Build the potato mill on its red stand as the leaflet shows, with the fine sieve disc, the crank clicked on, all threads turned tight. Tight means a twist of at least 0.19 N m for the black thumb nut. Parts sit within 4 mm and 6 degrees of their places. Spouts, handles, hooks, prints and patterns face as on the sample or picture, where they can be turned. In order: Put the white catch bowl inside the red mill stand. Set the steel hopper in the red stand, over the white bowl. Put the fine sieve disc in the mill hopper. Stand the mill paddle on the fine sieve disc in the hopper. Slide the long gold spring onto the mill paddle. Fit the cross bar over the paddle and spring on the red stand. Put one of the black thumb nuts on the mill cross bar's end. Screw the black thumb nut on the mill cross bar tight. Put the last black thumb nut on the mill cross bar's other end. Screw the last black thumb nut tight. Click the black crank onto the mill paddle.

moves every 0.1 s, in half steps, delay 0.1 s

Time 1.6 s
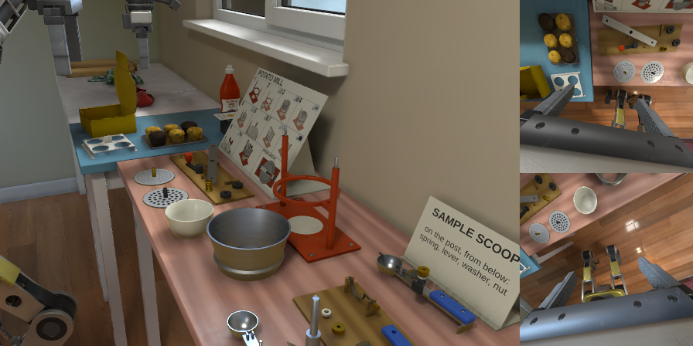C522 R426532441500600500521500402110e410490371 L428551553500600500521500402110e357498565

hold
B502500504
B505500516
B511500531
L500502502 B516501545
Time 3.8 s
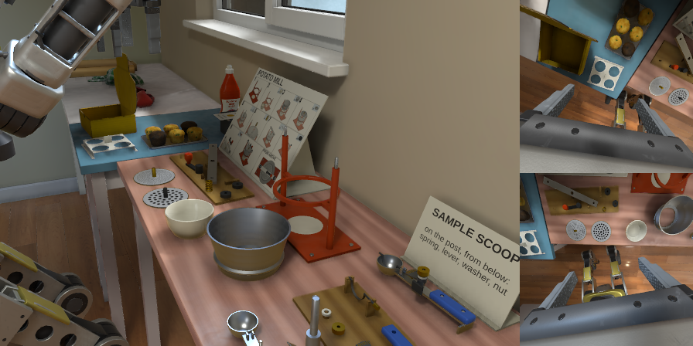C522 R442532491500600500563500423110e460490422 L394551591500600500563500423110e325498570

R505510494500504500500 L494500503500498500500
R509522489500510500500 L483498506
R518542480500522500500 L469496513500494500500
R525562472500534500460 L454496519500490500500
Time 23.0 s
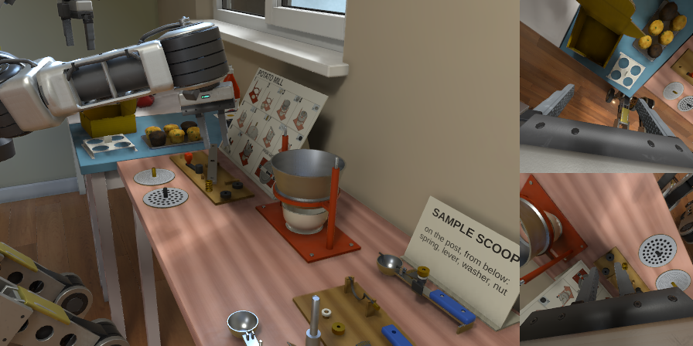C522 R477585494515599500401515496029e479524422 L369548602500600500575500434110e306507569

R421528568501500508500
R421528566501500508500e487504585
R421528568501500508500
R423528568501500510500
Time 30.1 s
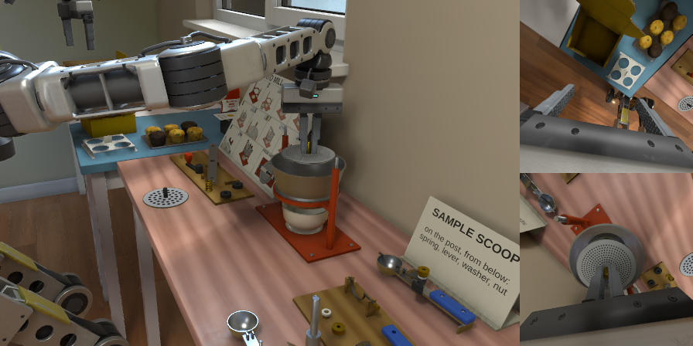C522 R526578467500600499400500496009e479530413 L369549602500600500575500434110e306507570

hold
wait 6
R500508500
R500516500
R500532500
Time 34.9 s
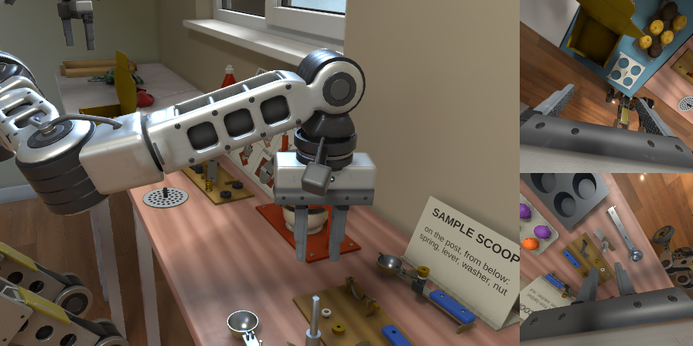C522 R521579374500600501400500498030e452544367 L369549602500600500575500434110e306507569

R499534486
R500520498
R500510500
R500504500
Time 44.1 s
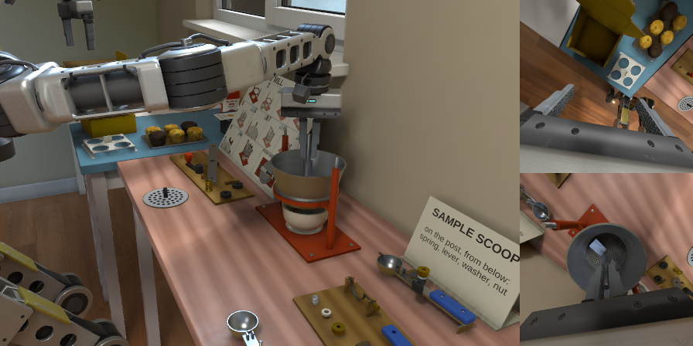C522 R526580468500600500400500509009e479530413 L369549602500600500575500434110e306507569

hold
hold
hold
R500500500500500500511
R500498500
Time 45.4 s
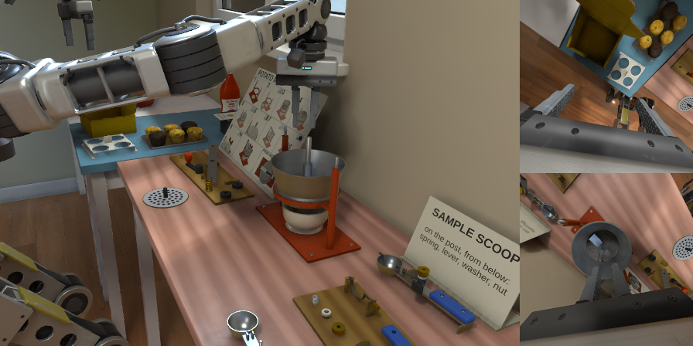C522 R522564470500600500400500508020e479524415 L369549602500600500575500434110e306507569

R426536555500494502500e502504504
R426552555500496502500e503508508
R428560553500496500500e505514513
R430564551500494500500e506518519
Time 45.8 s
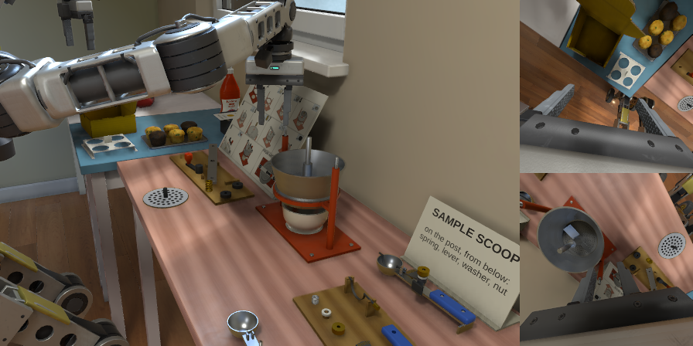C522 R507569482500600500400500505037e479524416 L369548602500600500575500434110e306507569

R431564549e506516525
R433564549502496502500
R432564551502494500500
R432564551
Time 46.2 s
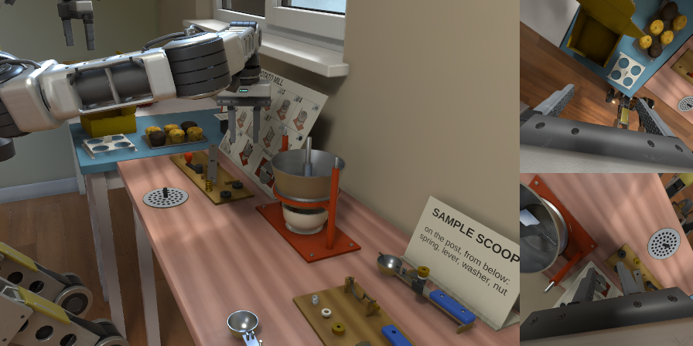C522 R492583493500600500400500501037e480528422 L369549602500600500575500434110e306507569

R430564551500496500500
R433564547500494502500
R444562540
R459558530502498500500
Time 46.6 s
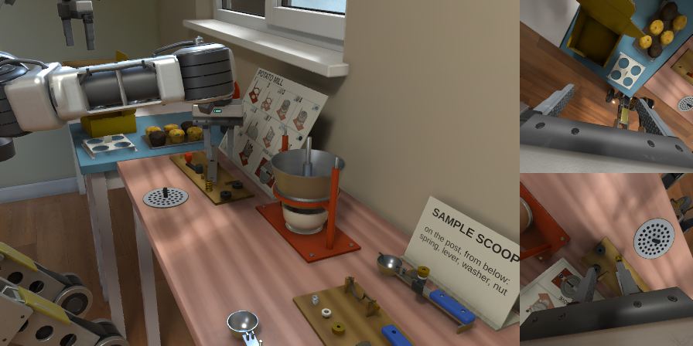C522 R477597504500600500400500497037e481533432 L369549602500600500575500434110e306507569

R476546518
R491530507
R500516502
R500508500
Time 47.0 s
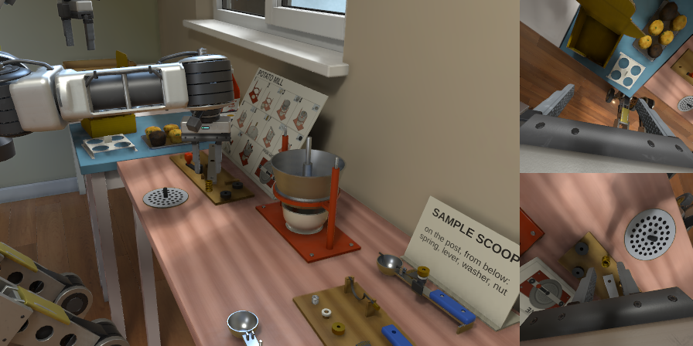C522 R471607508500600500400500496037e480538438 L369549602500600500575500434110e306507569

R500504500
hold
hold
hold
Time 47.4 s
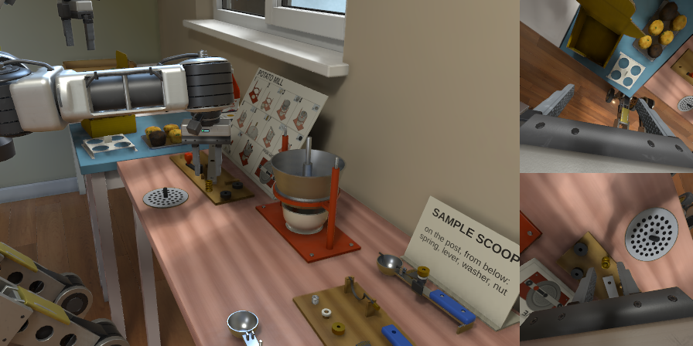C522 R471608508500600500400500496037e480538438 L369549602500600500575500434110e306507569

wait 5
R500506500
R500514500e500500502
R500526500e499504506
R502530500
R500528498498498500500
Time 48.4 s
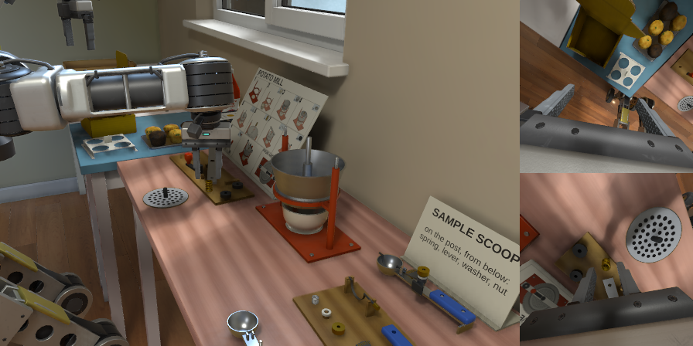C522 R471611508500600500400500496037e480539438 L369548602500600500575500434110e306507570

R500522500
R500512500500500500500
R500506500
hold
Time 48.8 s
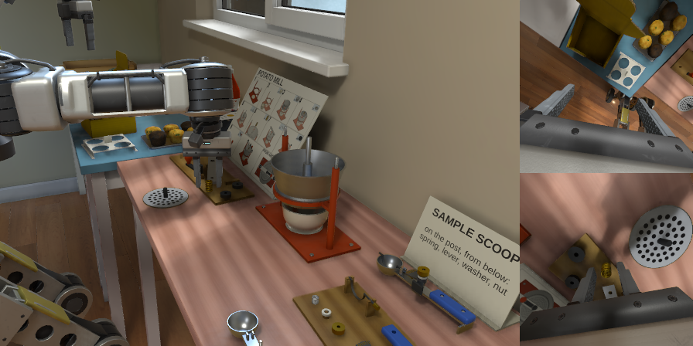C522 R472616508500600500400500496037e480541439 L369549602500600500575500434110e306507570

hold
R500500500500500500462
hold
hold
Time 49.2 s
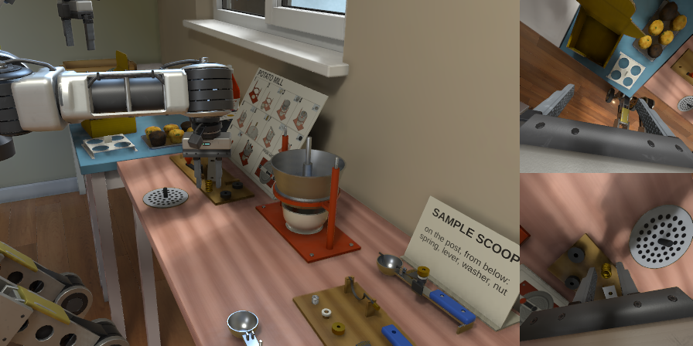C522 R472616508500600500400500496020e480541439 L369549602500600500575500434110e306507570

hold
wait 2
R500486500
R502470498
R511446491
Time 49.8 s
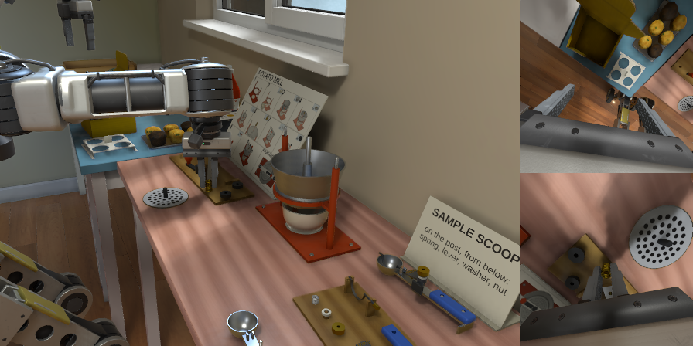C522 R472615508500600500400500496016e480541439 L369549602500600500575500434110e306507570

R522430480
R542422466
R557424454
R566428446
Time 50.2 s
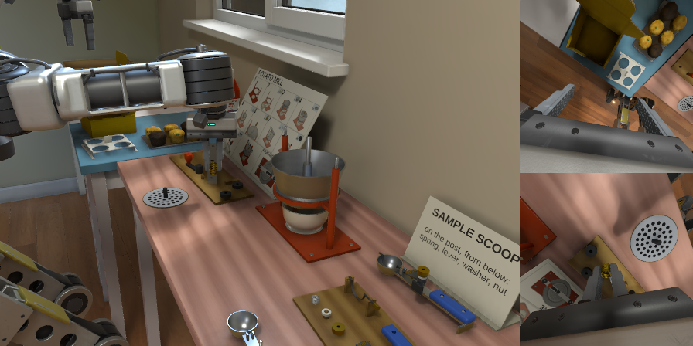C522 R477601504500600500400500496016e481535433 L369549602500600500575500434110e306507570

R568432445
R568434443
R570432443
R570432443
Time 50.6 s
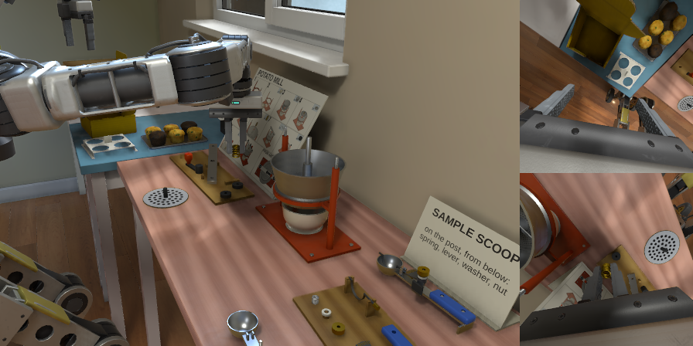C522 R491586492500600500400500496016e480530420 L369549602500600500575500434110e306507570

R568434445e491476471
R568434445
R570434443
R570436443
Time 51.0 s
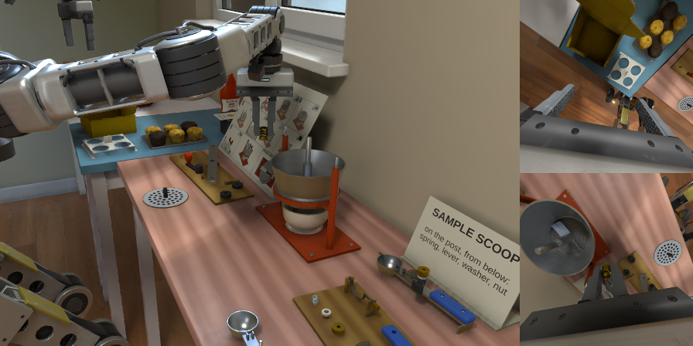C522 R506571480500600500400500496016e479526413 L369549602500600500575500434110e306507570

R568440445
R559462452
R548490461
R529514477
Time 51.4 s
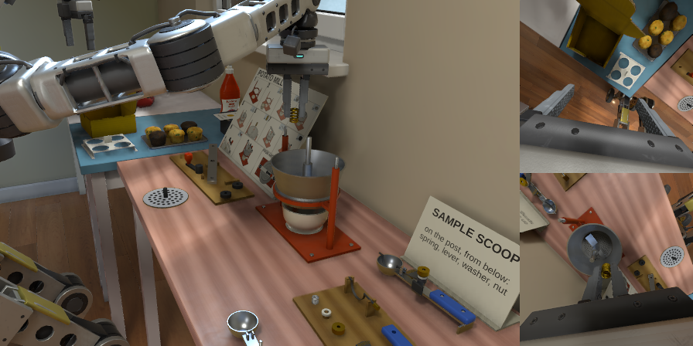C522 R520559468499600500400499496016e478523413 L369549602500600500575500434110e306507569

R513526491
R504522498500500498500
R500510500
R498502500
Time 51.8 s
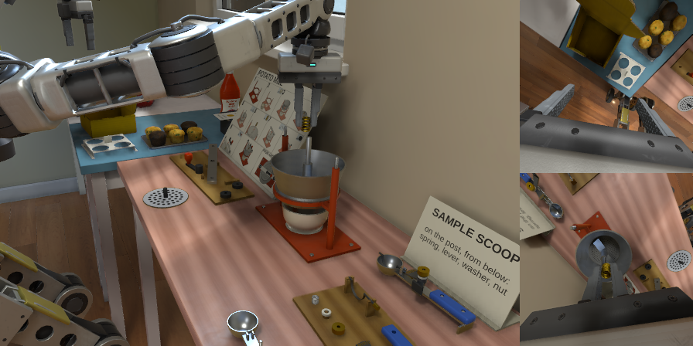C522 R524563465500600500400500496016e478525412 L369549602500600500575500434110e306507569

hold
hold
hold
R500500500
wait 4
R505500507
R509502511
R511508513
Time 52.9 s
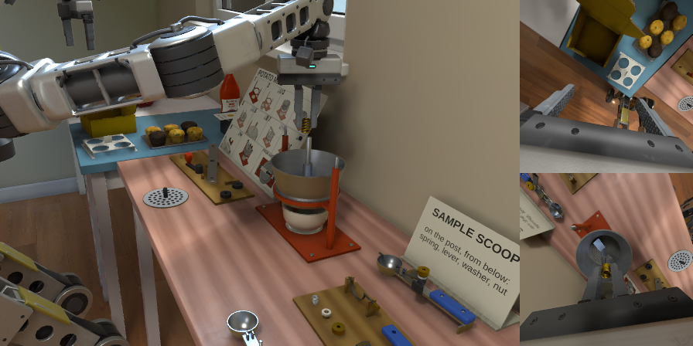C522 R524563465500600500400500496016e478525412 L369549602500600500575500434110e306507569

R509514511
R505518507
R502518502
R500526500
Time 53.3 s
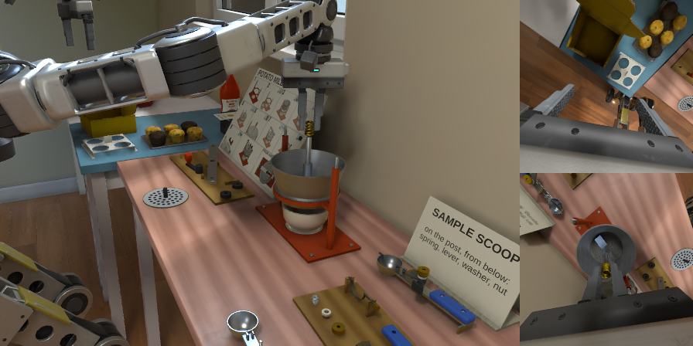C522 R526566467500600500400500496016e479526415 L369549602500600500575500434110e306507569

R500538500
R502548500
R500550500
R500540500
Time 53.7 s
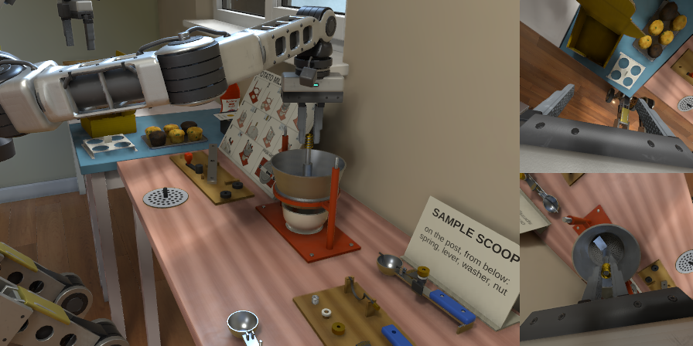C522 R526574467500600500400500496016e479529413 L369549602500600500575500434110e306507569

R500526500
R500514500
R500508500
R500504498
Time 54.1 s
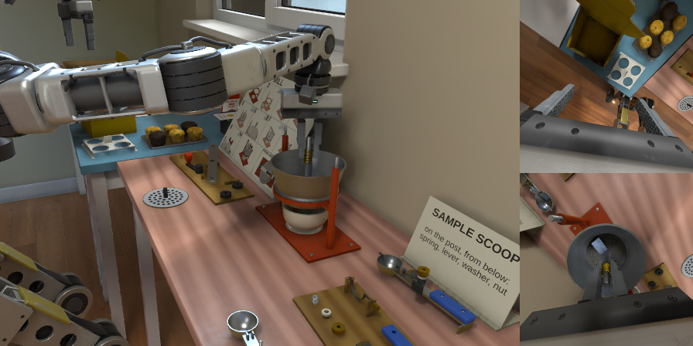C522 R526580467500600500400500496016e480531413 L369549602500600500575500434110e306507569

hold
R500500500
hold
R500500500500500500512
hold
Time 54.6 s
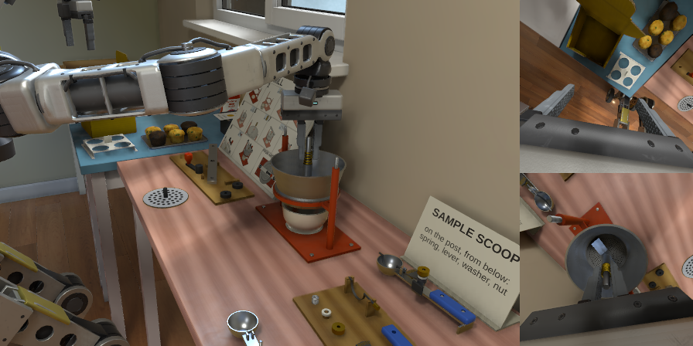C522 R526581467500600500400500496016e480531412 L369549602500600500575500434110e306507569

R500498500
R500488500e498486502
R500472500e498482504
R498448504
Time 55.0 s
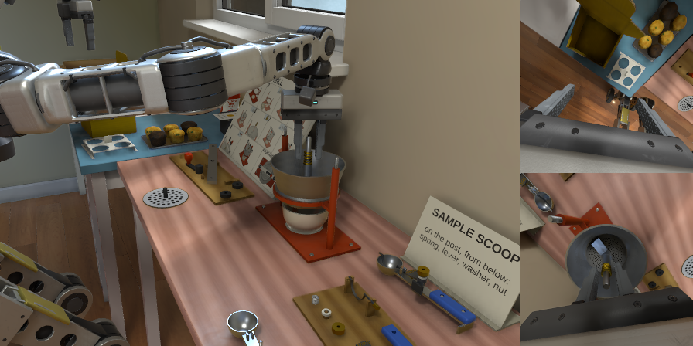C522 R526580467500600500400500496028e479530412 L369549602500600500575500434110e306507569

R493430509
R479426528
R465434549502500500516
R451464569502498500500
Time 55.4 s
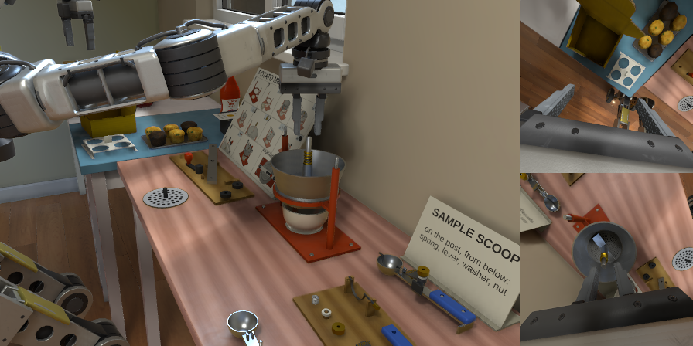C522 R524567470500600500400500496028e479525415 L369548602500600500575500434110e306507569

R441496580
R441520584502498500500
R441532582
R441540580
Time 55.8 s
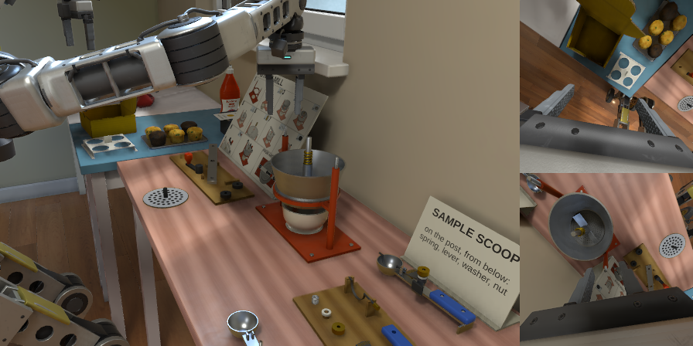C522 R513564486501600502400501495044e479523423 L369549602500600500575500434110e306507569

R441542580504500502500e499504544
R441544580
R444544579502498500500
R441546580502498500500
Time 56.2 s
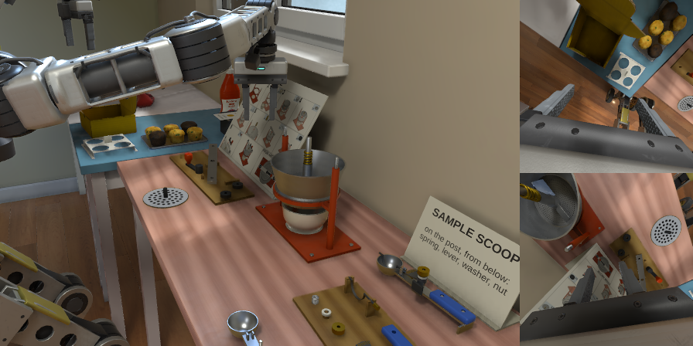C522 R500572504500600503400500494044e479524433 L369548602500600500575500434110e306507569

R441544580504498500500
R444542579
R444542579
R443544581502498500500
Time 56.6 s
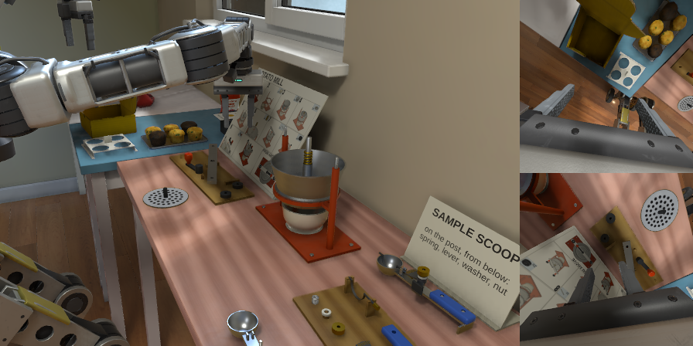C522 R488582521499600505400500493044e477528447 L369549602500600500575500434110e306507569

R444546579504498500500
R446550575
R451556569
R462564552502500500500
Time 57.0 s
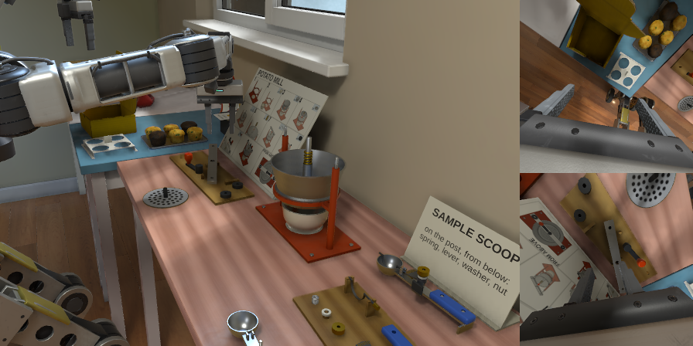C522 R476592538499600506400500492044e471534463 L369549602500600500575500434110e306507569

R477568530
R491554513
R498534504
R502518500
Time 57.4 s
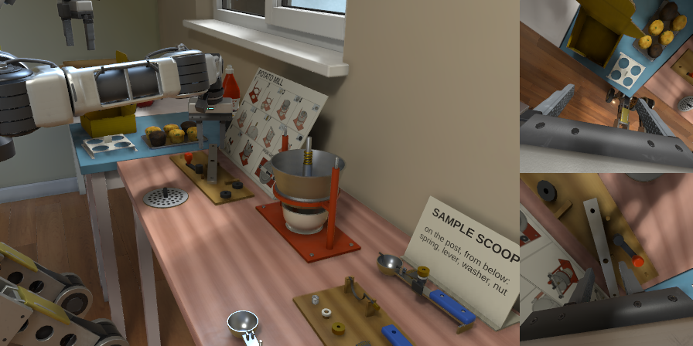C522 R470605546499600506400499492044e467541471 L369549602500600500575500434110e306507569

hold
R500502500
R500500500
hold
hold
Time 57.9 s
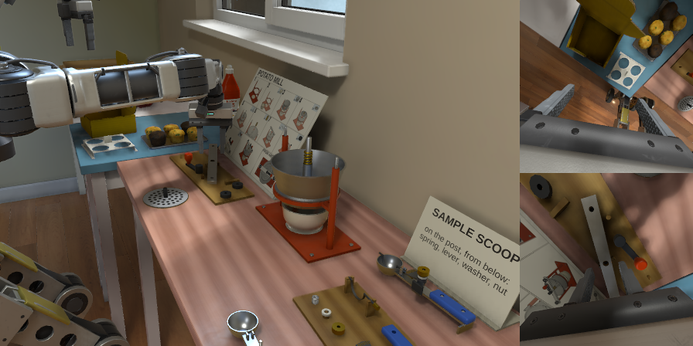C522 R470608546499600507400500492044e466542471 L369549602500600500575500434110e306507569

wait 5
R500506500
R500514500
R500524502500498498500
R500532502
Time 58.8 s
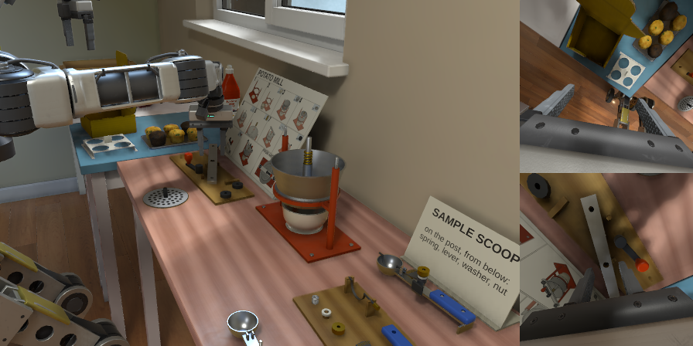C522 R470610546499600507400500492044e466543471 L369549602500600500575500434110e306507569

R500530502
R500522502
R500512502502500500500
R500506500
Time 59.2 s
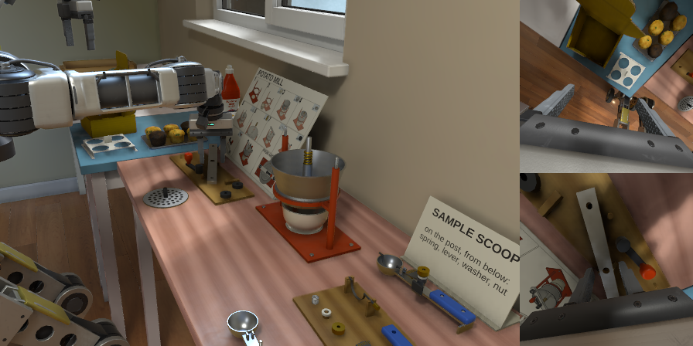C522 R470615546500600507400500491044e466546472 L369549602500600500575500434110e306507569

hold
hold
R500500500500500500460
R500500500500500500460
